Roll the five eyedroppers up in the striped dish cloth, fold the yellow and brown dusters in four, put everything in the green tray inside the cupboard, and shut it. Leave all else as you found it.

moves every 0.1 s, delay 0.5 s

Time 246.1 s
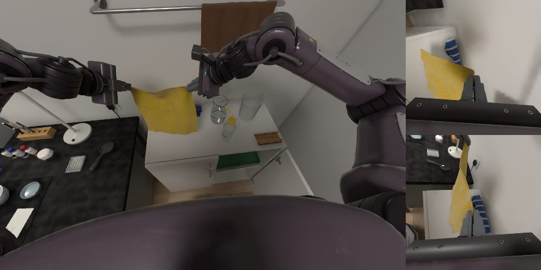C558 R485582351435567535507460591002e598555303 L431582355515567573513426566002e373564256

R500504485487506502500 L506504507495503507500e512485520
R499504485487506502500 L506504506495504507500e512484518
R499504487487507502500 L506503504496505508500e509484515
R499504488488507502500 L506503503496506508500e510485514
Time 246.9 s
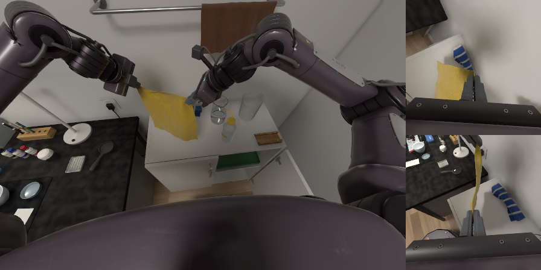C558 R485587339436574519528500596002e596556304 L435587363505580560536442573002e381553273

R497503490492508501500 L511503502497511507500e510488510
R497503490491508502500 L511504502498511507500e510487509
R496504489491508502500 L512504501498511507500e510484507
R496503489492509501500 L512503501498511507500e512486509
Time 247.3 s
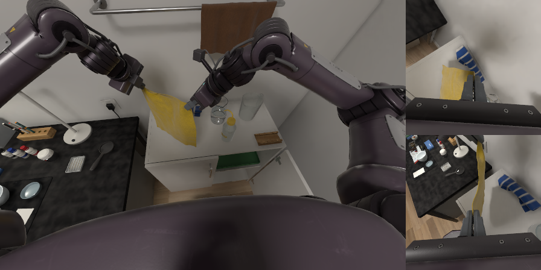C558 R484588335435575514539516591002e596558304 L438589365502583556551451571002e384546277

R496503489492509501500 L512502501498511507500e513485509
R495503489491509501500 L513503501498511507500e514485509
R494503489491508502500 L513503501498511507500e516486510
R494503488492508502500 L514503501498511507500e517486510
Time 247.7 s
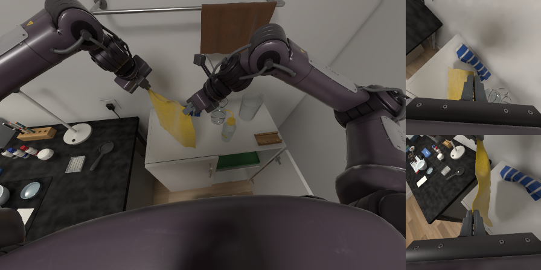C558 R483590331435575513550529582002e595560304 L442591366502585552567460563002e388541281

R494503488492509501500 L514503501498511507500e517489510
R494503488491509501500 L514502501498511507500
R493503488491508501500 L514502501498511507500
R493503488492508502500 L515502500497511507500
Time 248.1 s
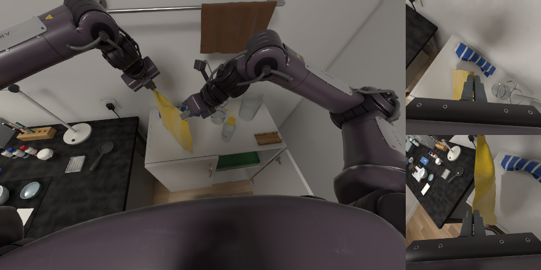C558 R480592327436576512560540570002e594561305 L448592367501587549580470552002e393533284

R493503488492509502500 L516502500497510507500e521491510
R493503489491509501500 L515502500498510507500e522487508
R494502489492507501500 L514501500498510506500e520490507
R494502490494506501500 L512501500498508505500e517492505
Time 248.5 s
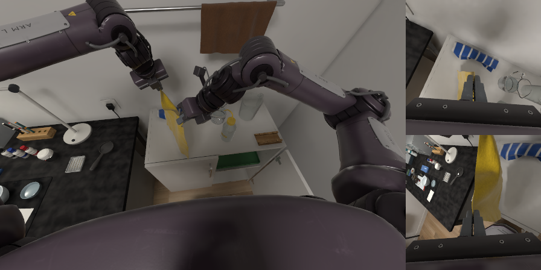C558 R478594322436576510567549555002e591563306 L454594369500589546591481538002e399528288

R495501492496505501500 L509500500499506504500e515492504
R497501494497503500500 L506500499500505503500e512492502
R499500497498502500500 L503500499
L501499498
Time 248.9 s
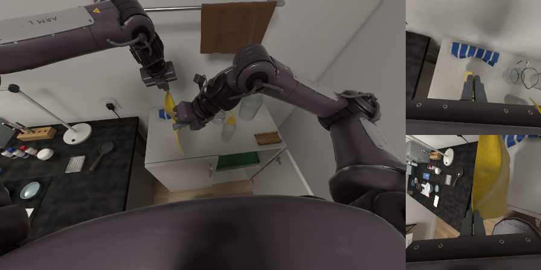C558 R474595317435576509572557539002e589565307 L460595369497591542597492523002e407524291

hold
hold
hold
hold
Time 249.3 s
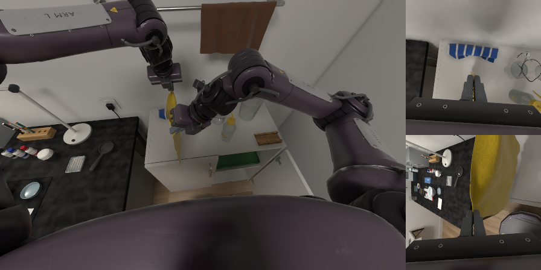C558 R472596314435575508574560530002e587566307 L464596370495591541599499513002e413520292

R499499498 L500500499
R499499499 L499500499
hold
hold
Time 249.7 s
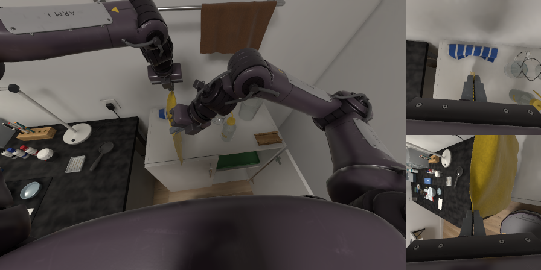C558 R472596314435575508574561529002e587566307 L465596370496591541599499513002e414520292

hold
hold
hold
hold
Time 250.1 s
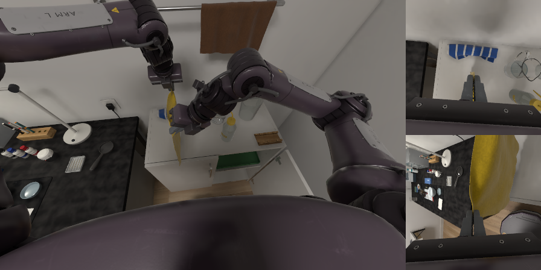C558 R472596314435575508574561529002e586566308 L465596370496591541599499513002e413520292

hold
hold
hold
hold
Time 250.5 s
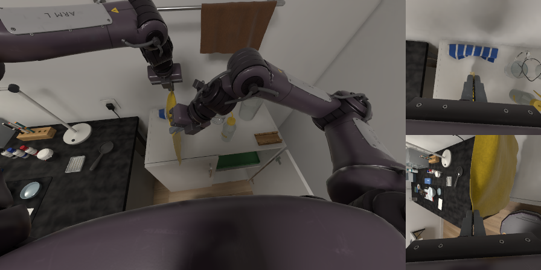C558 R472596315435575508574561529002e586566307 L465596370496591541599499513002e413520292

hold
hold
hold
hold
R496507499499501499500 L496506500499500501500
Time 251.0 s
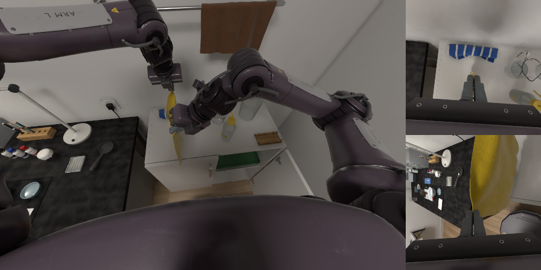C558 R472596315435576508574561529002e586566307 L465596370496591541599499513002e413520292

R491514500499502498500e491503504 L492513501498500502500
R488516499499503498500e488502505 L488516501498500502500
R486515498499503498500 L486515500499500503500
R484514497499503499500 L483515497499500503500
R482514496499504499500 L482514496498500503500
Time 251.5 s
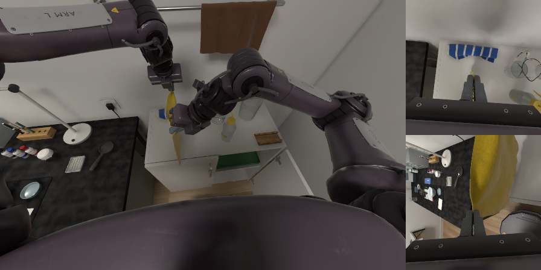C558 R472596315435576508574561529002e586566308 L464596370496591541599499513002e413520292

R482514496499504498500 L481514496498500503500
R482515497499503498500 L480515496498500503500
R481516497500503498500 L481517496498500502500
R481517496 L482517496497500502500
